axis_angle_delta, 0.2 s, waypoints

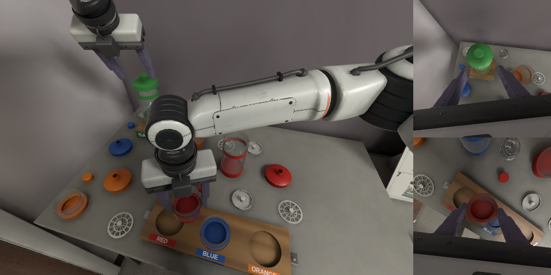R 333 62 96, 0 -1 -100, 26 -97 1, 74. L 620 232 288, 51 4 -86, 8 -100 0, 76. Base. Head 3 45. Camera 151 4 512, 70 4 -71, 5 -100 0

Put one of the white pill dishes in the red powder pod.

right position: -1.5 4.9 -3.8; rotation: 0.92 -0.31 0.23 0.7; gripper: 6.3
left position: 9.7 7.0 2.2; rotation: 0.05 -0.96 -0.29 5.2
base: 0.0 0.0 0.0
